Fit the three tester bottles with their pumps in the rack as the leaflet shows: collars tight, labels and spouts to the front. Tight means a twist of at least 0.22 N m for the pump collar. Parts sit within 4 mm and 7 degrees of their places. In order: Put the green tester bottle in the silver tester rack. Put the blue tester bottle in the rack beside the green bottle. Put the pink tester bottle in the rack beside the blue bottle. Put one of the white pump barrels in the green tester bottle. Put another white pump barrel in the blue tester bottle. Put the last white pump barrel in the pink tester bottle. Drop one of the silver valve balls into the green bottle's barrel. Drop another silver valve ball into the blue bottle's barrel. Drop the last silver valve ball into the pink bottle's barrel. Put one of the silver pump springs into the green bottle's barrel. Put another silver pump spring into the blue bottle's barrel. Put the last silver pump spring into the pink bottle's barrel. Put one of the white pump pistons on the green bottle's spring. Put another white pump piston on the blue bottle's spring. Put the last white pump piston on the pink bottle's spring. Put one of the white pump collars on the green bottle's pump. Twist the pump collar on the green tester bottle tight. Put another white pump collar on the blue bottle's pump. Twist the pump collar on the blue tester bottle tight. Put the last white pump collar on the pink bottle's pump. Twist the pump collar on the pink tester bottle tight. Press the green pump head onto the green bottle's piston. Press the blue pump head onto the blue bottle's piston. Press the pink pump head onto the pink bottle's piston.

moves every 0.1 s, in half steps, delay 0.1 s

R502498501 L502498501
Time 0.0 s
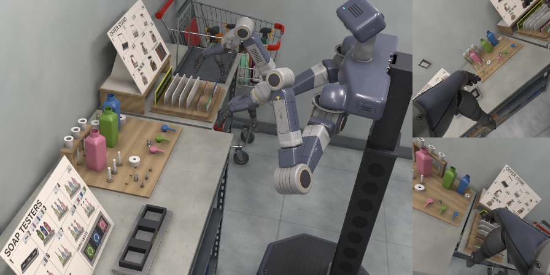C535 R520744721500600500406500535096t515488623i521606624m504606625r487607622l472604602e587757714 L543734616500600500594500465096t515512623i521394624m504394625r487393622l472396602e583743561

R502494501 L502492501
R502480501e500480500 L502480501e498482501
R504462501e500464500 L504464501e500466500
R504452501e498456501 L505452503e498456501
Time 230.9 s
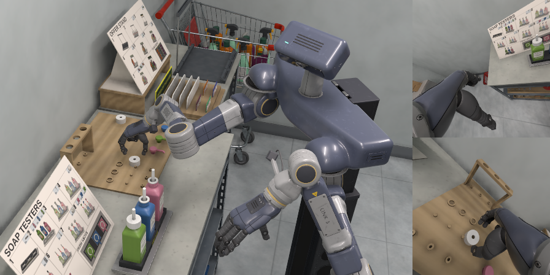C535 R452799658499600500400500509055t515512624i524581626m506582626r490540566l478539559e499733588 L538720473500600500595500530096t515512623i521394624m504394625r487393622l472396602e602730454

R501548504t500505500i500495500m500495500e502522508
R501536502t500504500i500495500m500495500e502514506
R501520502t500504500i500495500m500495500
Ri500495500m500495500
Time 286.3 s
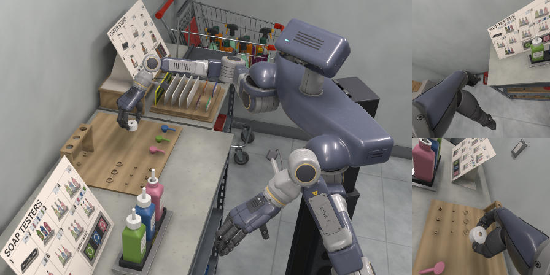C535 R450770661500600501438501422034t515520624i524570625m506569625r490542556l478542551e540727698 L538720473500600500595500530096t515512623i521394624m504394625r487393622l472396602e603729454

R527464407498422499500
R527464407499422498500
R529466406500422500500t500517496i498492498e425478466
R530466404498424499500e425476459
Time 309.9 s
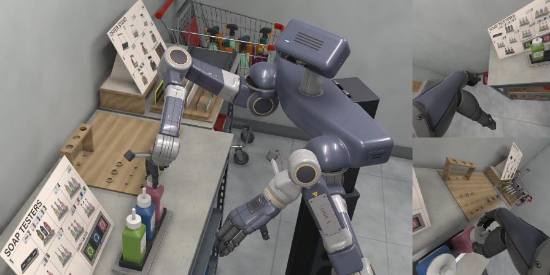C535 R476769583500600500470500595038t516519624i524571625m506572625r490543556l478542551e489688626 L538720473500600500595500530096t515512623i521394624m504394625r487393622l472396602e603729454

R501498504500402500500t499495500i500506500m500506500r500499502l500499501
R503500503500390500500i500505500m500505500r500498504l501498503e506504577
R501500504500390500500t500498500i500504500r500497505l501497504e503538610
R501500502498392499500r500499506l501499505e513558623
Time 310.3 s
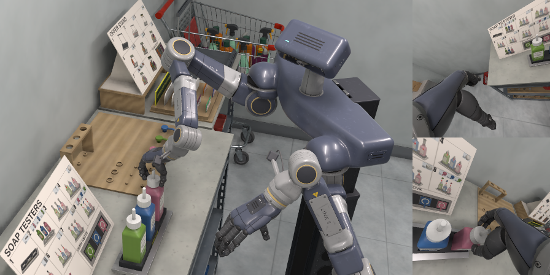C535 R477769583500600501413500548049t515514624i524577625m506578625r490541558l478540553e491685637 L538720473500600501595500530096t515512623i521394624m504394625r487393622l472396602e603729454

R501500502498396501500l500499504e528562629
R501498502499404502500r500500504l500500503e541550617
R502498501498410501500e551546602
R502498501498416501500r500500502l500500502e553540587
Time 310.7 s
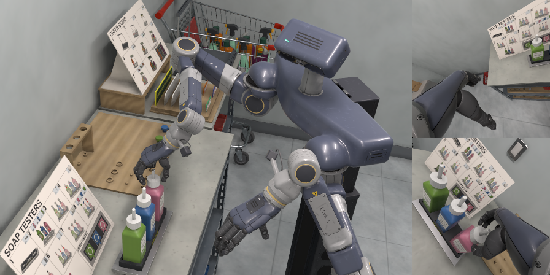C535 R476769583500600501404500473050t515514624i524579625m506579625r490541564l479539558e496697663 L538720473500600500595500530096t515512623i521394624m504394625r487393622l472396602e603729454

R501500502498424501500
R499500502499430498500r500500501
R499500502499432498500
R500498500498434499500
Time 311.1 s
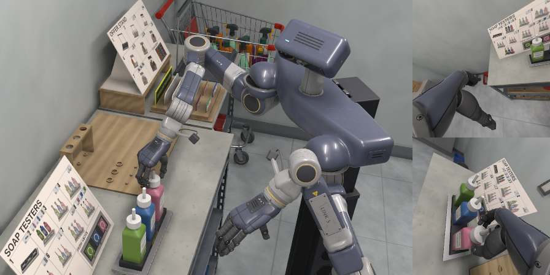C535 R477769583500600501434501425050t515514624i524579625m506579625r490541566l478539560e506701678 L538720473500600500595500530096t515512623i521394624m504394625r487393622l472396602e603729454

R500498500498436499500
R501500502498436501500e497544503
R501500502500428500500
R501500502500420500500e474562476
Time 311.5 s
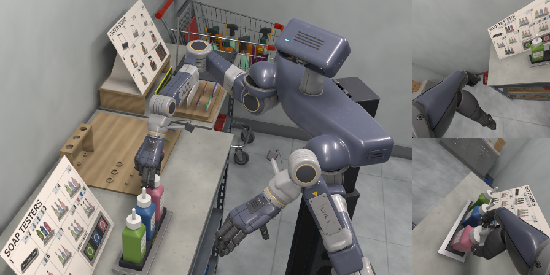C535 R477769583500600500479500402050t515514624i524579625m506579625r490540566l478539560e508707681 L538720473500600500595500530096t515512623i521394624m504394625r487393622l472396602e603729454

R502500501500412500500
R502498501500402500500e454534445
R502500501500394500500
R502500501501388502500e442506409
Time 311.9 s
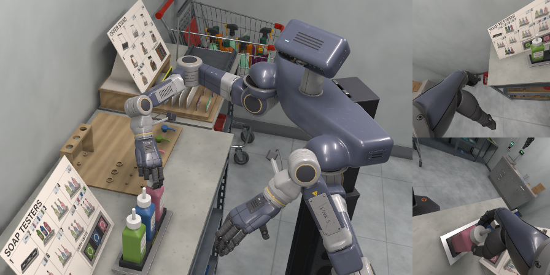C535 R476769583500600500547500412050t515514624i524579625m506579625r490540566l478539560e501718673 L538720473500600500595500530096t515512623i521394624m504394625r487393622l472396602e603729454

R502500501501392502500
R502498501502416499500e462490420
R502498501502442499500
R501498502502470501500
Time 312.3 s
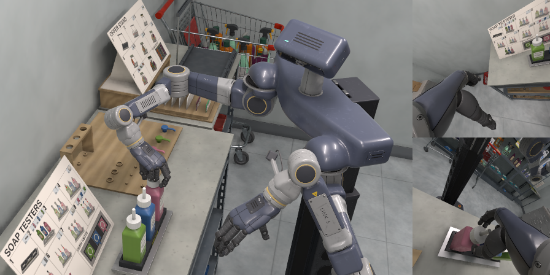C535 R477769582501600499593499464050t515514624i524579625m506579625r490540566l478539560e490718655 L538720473500600500595500530096t515512623i521394624m504394625r487393622l472396602e603729454

R501500504502490501500
R501500504
hold
Rt500505500i500495500m500495500
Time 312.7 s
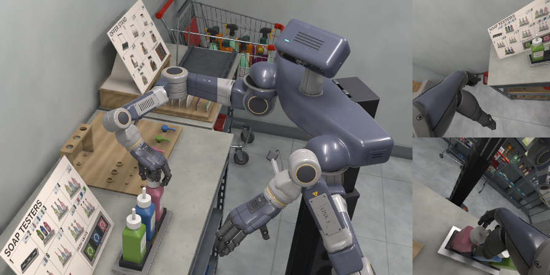C535 R477769583500600500596500472050t515514624i524579625m506579625r490540566l478539560e489718651 L538720473500600500595500530096t515512623i521394624m504394625r487393622l472396602e603729454

R502500501500504500500
R502500501499506502500t500505500m500495500
R503500503499506502500t500504500i500496500m500495500
R501498504500506500500t500504500i500496500m500495500
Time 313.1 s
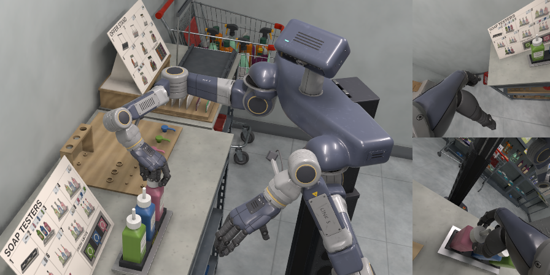C535 R477769583499600500595501470040t515519624i524574625m506574625r490540566l478539560e489718652 L538720473500600500595500530096t515512623i521394624m504394625r487393622l472396602e603729454

R501498502t500499500i500496500m500495500
R502500501500508500500t500503499i499500500m500499499
R502500501500526500500t501511498i499498499m500497498r500500498l501500498e509500522
R501500502500546500500t501519496i499495499m500494498r500500497
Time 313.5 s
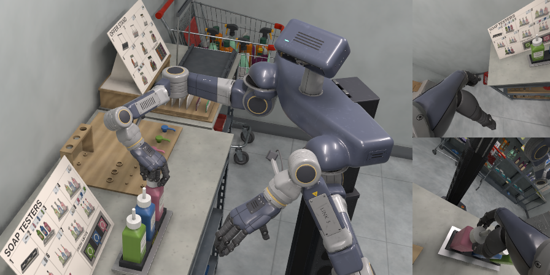C535 R477769583500600500593500463038t515519624i524572625m506571625r490540566l478539560e490718653 L538720473500600500595500530096t515512623i521394624m504394625r487393622l472396602e603729454

R501500502500574500500i499493499m500492498l501500497e532504566
R502500501498600501500t502517497i499492499m500491498r500500497
R503500503498610501500r500500497l501500497e555492588
R501498502498608501500r500500497
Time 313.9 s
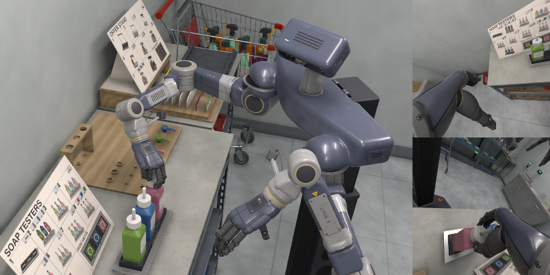C535 R477769582500600501554501416035t514521624i524571625m506571625r490540562l479539556e496719666 L538720473500600500595500530096t515512623i521394624m504394625r487393622l472396602e603729454

R501500502498598501500r500500497l500500498e546462557
R500500500498590501500r500500497l500500498
R502500499499582502500e524416518
R502500501500572500500r500501498l500501498e513420502
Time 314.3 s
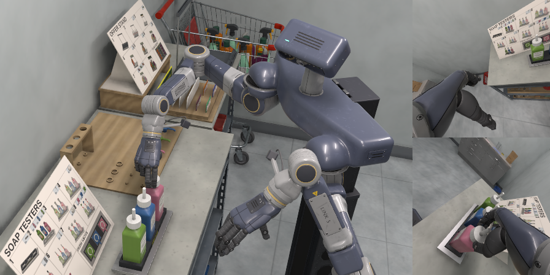C535 R476769583500600500483500401035t514521624i524571625m506571625r490540559l479539553e506711679 L538720473500600500595500530096t515512623i521394624m504394625r487393622l472396602e603729454

R502500501499564498500e504470499
R502500501500564500500e494526500
R502500501500570500500r499501499l500501499e484566494
R501500502498578501500e472562475
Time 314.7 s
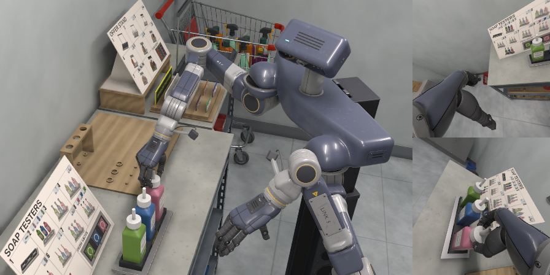C535 R477769583500600501438501422035t514521624i524571625m506571625r491541557l479540552e508703680 L538720473500600500595500530096t515512623i521394624m504394625r487393622l472396602e603729454

R501500502500584500500
R500500500502594499500t503517496r500501499l500501499
R500500500502604499500
R501500502501610502500e432510384
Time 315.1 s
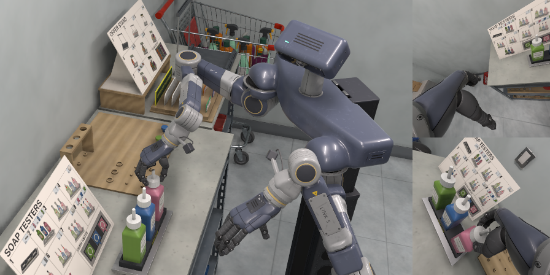C535 R476769583501600499402500478035t515521624i524571625m506571625r490542556l478541551e499712671 L538720473500600500595500530096t515512623i521394624m504394625r487393622l472396602e603729454

R503502503502612499500e445474378
R503502503504612499500e461430374
R503502503504612499500e480410383
R503502503502612499500e499408396
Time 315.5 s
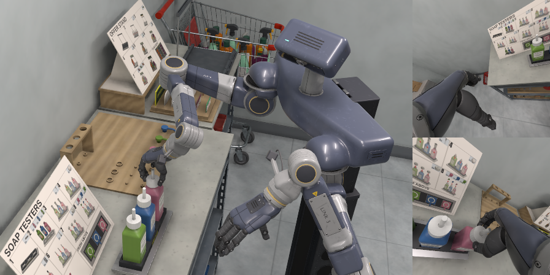C535 R476769583499600499419500558035t515521624i524571625m506571625r490542556l478542550e488706646 L538720473500600500595500530096t515512623i521394624m504394625r487393622l472396602e603729454

R503500503501606498500e511418409
R502500501499584498500e510452436
R502500501499558498500
R503500503499530498500t502514497i500494498m499492497r500501500
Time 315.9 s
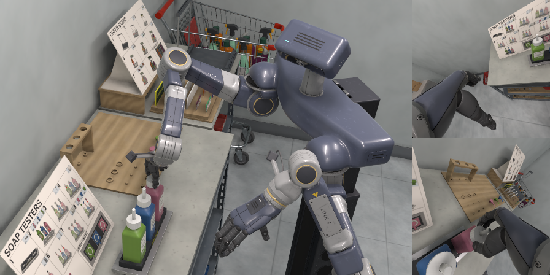C535 R476769583499600500475500597035t515521624i524571625m506571625r490542556l478542550e489690627 L538720473500600500595500530096t515512623i521394624m504394625r487393622l472396602e603729454

Rt502516497i500493498m499491497
Rt502514498m500492498
Rt501511498i499495499m500494498
hold
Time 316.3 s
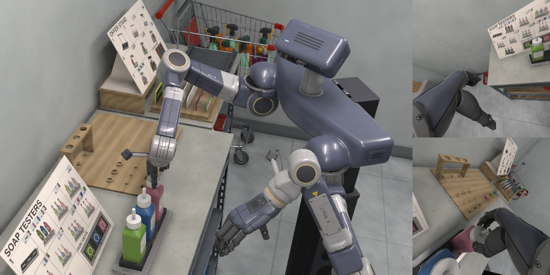C535 R477770583499600500483500599035t515521624i524571625m506571625r490543556l478542550e488691626 L538720473500600500595500530096t515512623i521394624m504394625r487393622l472396602e603729454

Rt501507499i500497500m500496499
R501500504500498500500t500501500i500499500m500499500
R501500504500488500500t500499500i500501500m500501500
R501500502500470500500t500498500i500502500m500503500e505486503
R501500502500446500500t500497500i500504500m500504500
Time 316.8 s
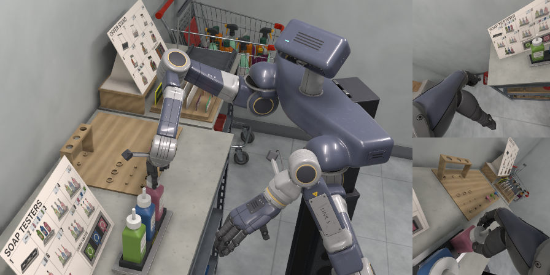C535 R476770583500600500479500598038t515519625i524572625m506572625r490543556l478542550e488690627 L538720473500600500595500530096t515512623i521394624m504394625r487393622l472396602e603729454

R501498502500418500500t500495500i500506500m500506500r500499501l500499501
R503498503500400500500i500504500r500499502l501497503
R503500503500394500500t500498500i500503500r500498506l500499504e509496574
R503500503500394500500r500499504l500499503e509526600
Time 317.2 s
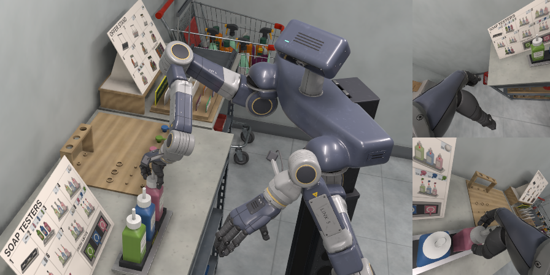C535 R476770583500600500429500570048t515515625i524578625m506578625r490542557l478540552e490686633 L538720473500600501595500530096t515512623i521394624m504394625r487393622l472396602e603729454

R501500502500394500500r500499507l501500505e515550621
R501500502498396501500l501499504e530560631
R501498502498400501500r500499503l501500504e545562631
R501498502498404501500r500500501l500500502
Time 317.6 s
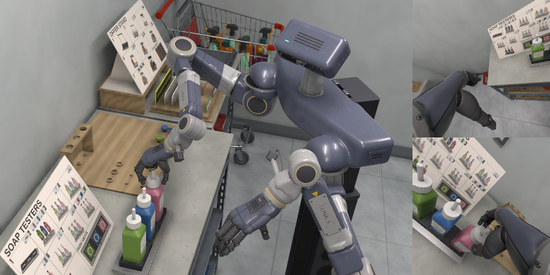C535 R477770583500600501400500496050t515514625i524579625m506579625r490541565l479539557e494694658 L538720473500600500595500530096t515512623i521394624m504394625r487393622l472396602e603729454

R501498502498414501500r500500501e553522582
R502500501500422500500
R500500500499428498500
R498498501498434499500
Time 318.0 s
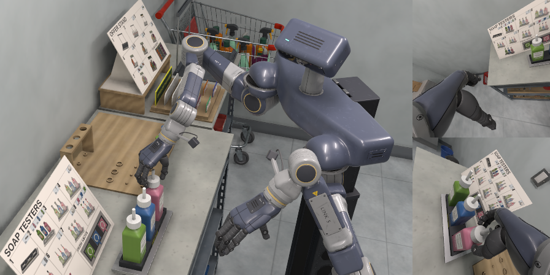C535 R477770583499600501425501434050t515514625i524579625m506579625r490540566l479539559e505699676 L538720473500600500595500530096t515512623i521394624m504394625r487393622l472396602e603729454

R499498502498438499500
R499500502498438499500
R501500502500432500500
R502498501500426500500
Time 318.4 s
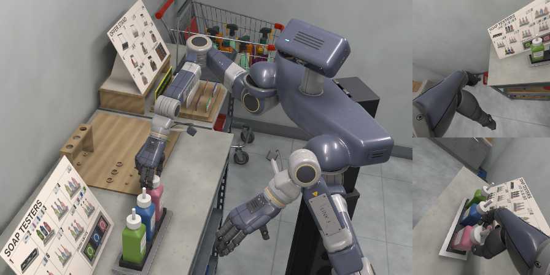C535 R476770583500600501465500406050t515514625i524579625m506579625r490540566l479539559e508703680 L538720473500600500595500530096t515512623i521394624m504394625r487393622l472396602e603729454

R502498499500420500500
R502500499500408500500e462550457
R502500501500398500500
R502500501500394500500e446514422
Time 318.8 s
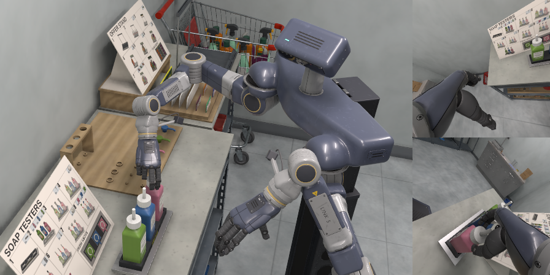C535 R477770583500600500526500404050t515514625i524579625m506579625r490540566l479539559e502717675 L538720473500600500595500530096t515512623i521394624m504394625r487393622l472396602e603729454

R502500501501396502500
R501498502501414502500e459494425
R501500502502438499500
R502500501502468501500
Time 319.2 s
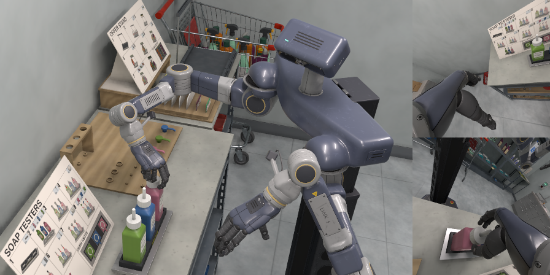C535 R477770583500600499585500447050t515514625i524579625m506579625r490540566l479539559e492719659 L538720473500600500595500530096t515512623i521394624m504394625r487393622l472396602e603729454

R502500501502490501500
R501498504
hold
Rt500505500i500496500m500496500
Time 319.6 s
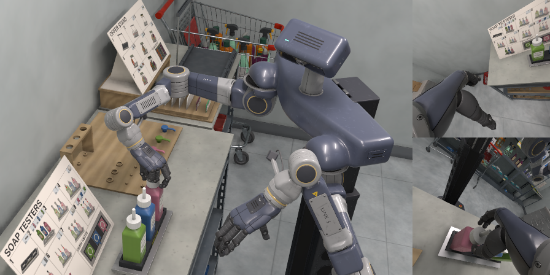C535 R477770583500600500592500460050t515514625i524579625m506579625r490540566l479539559e490719654 L538720473500600500595500530096t515512623i521394624m504394625r487393622l472396602e603729454

R501500502500502500500i500495500m500495500
R501500502500506500500t500505500i500495500m500495500
R501500502500506500500t500505500i500495500m500495500
R501500502500506500500t500505500i500496500m501495500
